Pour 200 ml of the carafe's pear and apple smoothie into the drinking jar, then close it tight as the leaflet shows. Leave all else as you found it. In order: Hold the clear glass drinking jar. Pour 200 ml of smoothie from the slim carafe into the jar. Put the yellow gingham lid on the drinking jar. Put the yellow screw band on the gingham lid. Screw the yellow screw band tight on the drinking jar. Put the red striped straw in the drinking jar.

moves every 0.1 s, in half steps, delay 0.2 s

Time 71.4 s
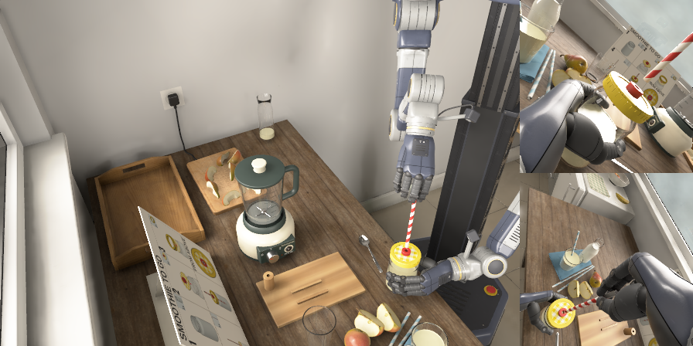C540 R573684446495600496476495403000t515539624i521552625m504555626r488548622l472550609e587691525 L569750448415517550551507586056t519489624i520417624m504418625r488415621l472409609e672696479

R502508500 Ll500503501
R501508502
R501506502
R501506502
R501508502
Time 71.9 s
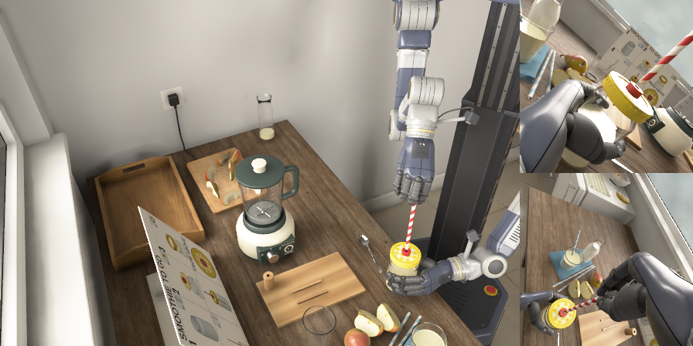C540 R573686446495600496476495403000t515539624i521552625m504555626r488548622l472550609e587691526 L569750448415517550551507586056t519489624i520417624m504418625r488415621l472409609e672696479

R501512502
R501514502
R501514502
R501508502
hold
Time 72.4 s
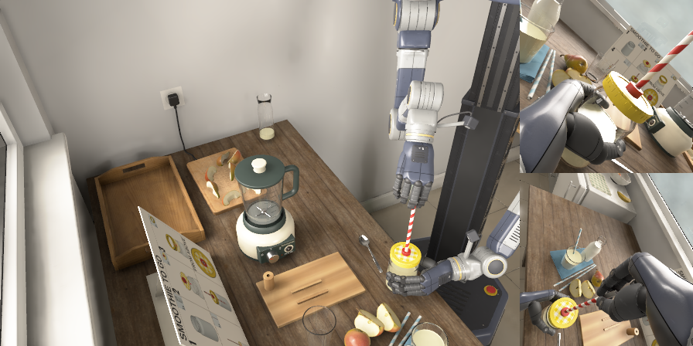C540 R573689446495600496476495403000t515539624i521552625m504555626r488548622l472550609e587692529 L569750448415517550551507586056t519489624i520417624m504418625r488415621l472409609e672696479

hold
hold
R501510502
R501524502
R501536502
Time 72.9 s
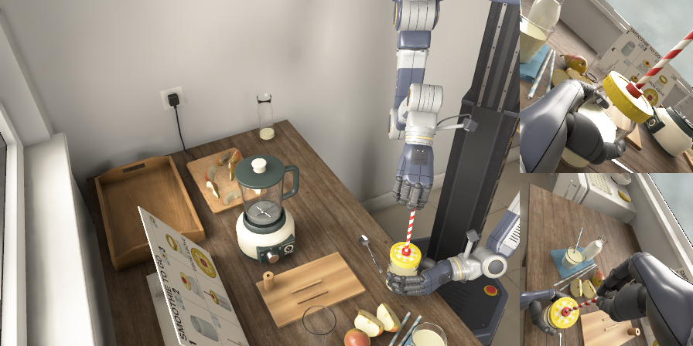C540 R573690445495600496476495403000t515539624i521552625m504555626r488548622l472550609e587692529 L569750448415517550551507586056t519489624i520417624m504418625r488415621l472409609e672696479

R501542504
R501550504
R501554502
R501554502
R501554502
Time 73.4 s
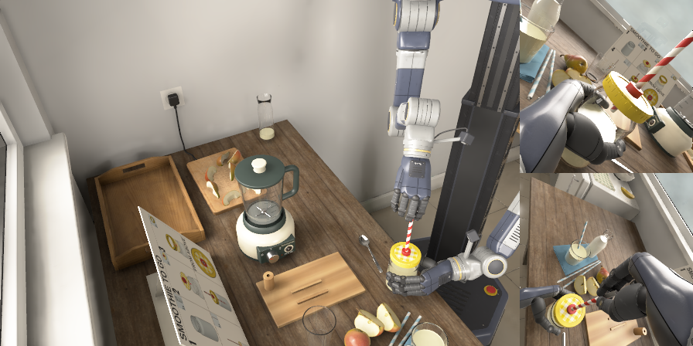C540 R573701446495600496477495403000t515539624i521552625m504555626r488548622l472550609e589694537 L569750448415517550551507586056t519489624i520417624m504418625r488415621l472409609e672696479

R501550502
R501546504
R501538504
R501528502
R501514502
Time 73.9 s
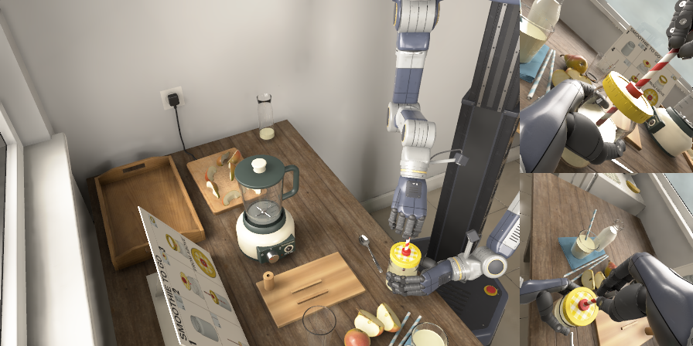C540 R573715446495600496476495403000t515539624i521552625m504555626r488548622l472550609e590696544 L569750448415517550551507586056t519489624i520417624m504418625r488415621l472409609e672696479

hold
Lr500506499l502503501
hold
Rt499501500 L501500502t500465493i501517499m500511498r500504500l501502501
Rt500501500m500499500 Lt500488499i500506500m500504499r500502500l500501500
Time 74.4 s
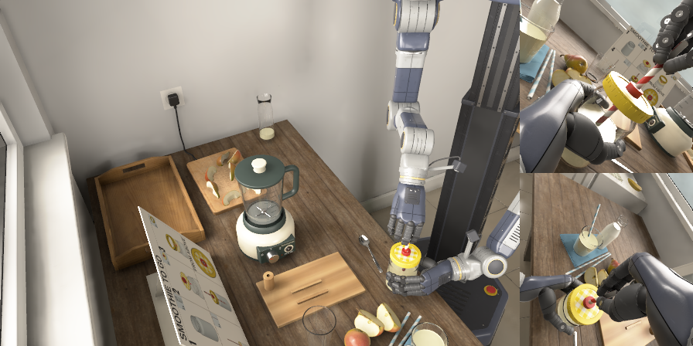C540 R573719446495600496476495403000t515539624i521552625m504555626r488548622l472550609e590696546 L569750448415517550551507586056t519489624i520417624m504418625r488415621l472409609e672696479

R500498500498502500500t500499500i500501500m500501500r500501500l500501500 Lt500501500i500499500m500499500r500499500l499499500
Rt500498500i500503500m500502500r500503500l500503500 Lt500501500i500498500m500498500r500498500l500498499
R501500502500500500500t500496500i500504500m500504500r500504500l500504500 Lt500501500i500497500m500496500r500496500l500497499
Rt500496500i500505500m500505500r500505500l500505500 Lt500502500i500496500m500496500r500495500l500496499
R501496502t500488500i500513500m500512499r500516500l499517500 Lt498510500i501488500m500489500r500489500l501493497
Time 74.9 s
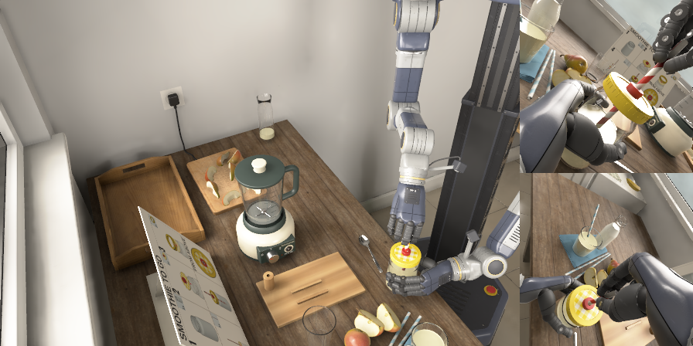C540 R573719446496600495476494403002t515537624i521553625m503556626r488549622l472551609e590696546 L569750448415517550551507586062t519493624i520415624m504417625r487414622l471408608e672696479

R500478502t500481500i500520500m500514499r500527501l499521501 Lt497518500i501485501m500482500r500484500l500489494
R500456502t500475500i500525501m500523500r500528500l501524501 Lt497516499i501485499m500483500r500488500l500490495
R500434506t500474500i500526500m500526500r500527499l500523499 Lr500492500
R500420515t500477500i500521500m501522501r500519500l501523495 L504498499i500497499
R499432545i500515500m501515500r500515499l501516495 L516492494t499501500
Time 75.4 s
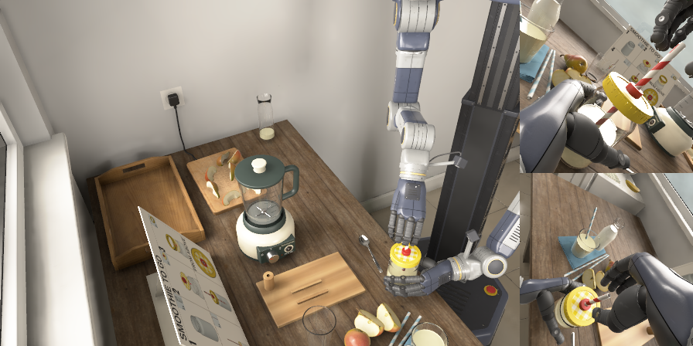C540 R573715446496600495476494403043t515517625i521576625m503575625r488577623l471575611e590696544 L569750448415517550551507586096t516510624i521397625m504398626r487397622l472399604e672696479

R496454573l501509496 L531486485500502502500
R497476571i500502500m500503499 L548478475
R499490553r500501500 L559472469
R499498529 L563472464
L560474466500500500500
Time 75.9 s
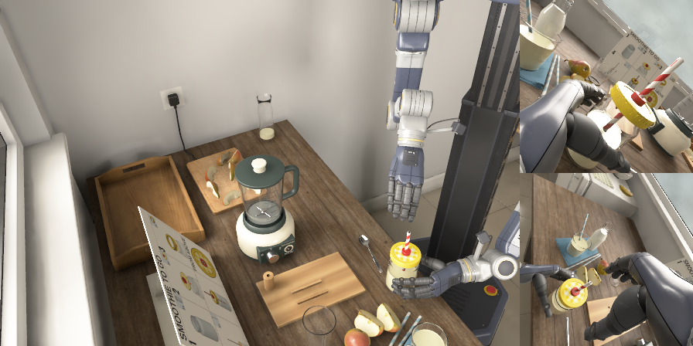C540 R573699458495600495476494403090t515494625i521599626m504599626r487599621l473599605e590696547 L575748444415516550552507585096t515513623i521394624m504394625r487393622l472396602e675696482

L550478473
L535484482
L518490492
hold
hold
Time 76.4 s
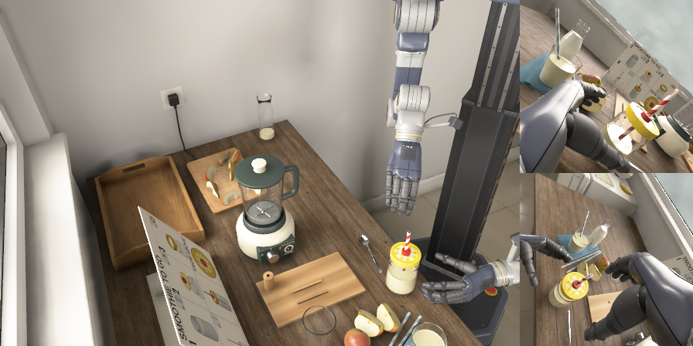C540 R572699462496600495476495403090t515494625i521599626m504599625r487600621l473599605e591697550 L589741436415517550552507585096t515512623i521394624m504394625r487393622l472395602e678697490

hold
hold
hold
hold
hold
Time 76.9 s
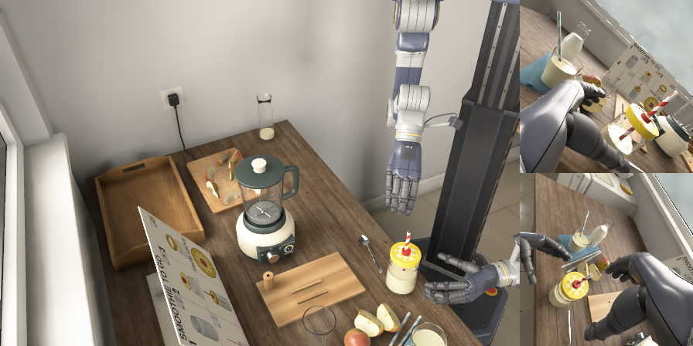C540 R572699462496600495476495403090t515494625i521599626m504599625r487600621l473599605e591697550 L590741436415516550552507585096t515512623i521394624m504394625r487393622l472395602e678697490

hold
hold
hold
hold
hold
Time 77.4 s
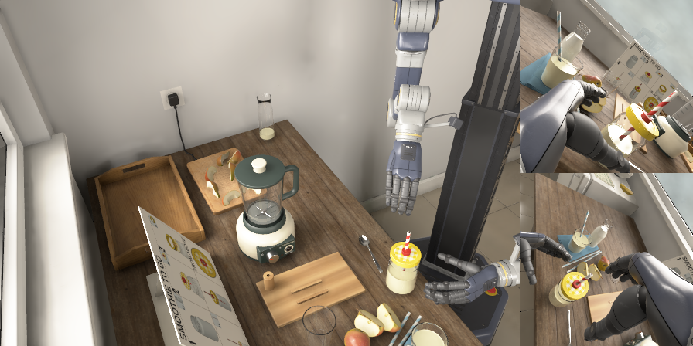C540 R572699462496600495476495403090t515494625i521599626m504599625r487600621l473599605e591697550 L590741436415516550552507585096t515512623i521394624m504394625r487393622l472395602e678697490

hold
hold
hold
hold
hold
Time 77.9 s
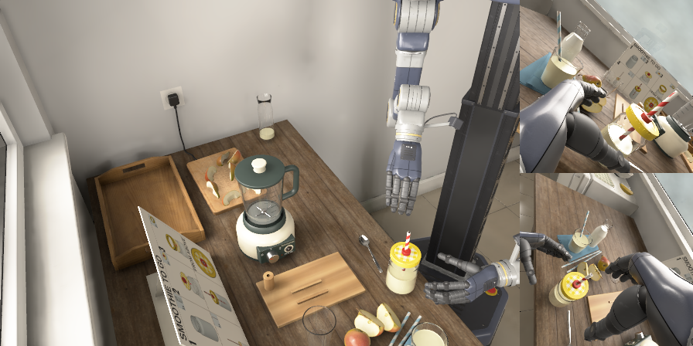C540 R572699462496600495476495403090t515494625i521599626m504599625r487600621l473599605e591697550 L590741436415516550552507585096t515512623i521394624m504394625r487393622l472395602e678697490

done
